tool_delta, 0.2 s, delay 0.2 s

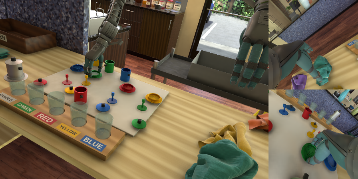R -138 437 907, 0 100 1, -56 0 -83, 56, tips 15 9 124, 24 78 125, 6 82 125, -10 40 65. L 267 148 414, 0 100 0, 45 0 89, 96, tips 15 12 123, 21 -106 124, 4 -106 125, -13 -107 122. Camera 471, 8 49 87, 99 -15 0

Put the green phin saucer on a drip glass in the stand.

R500499494500500500482t501511500i499494500m500494500r500500496 L500500500
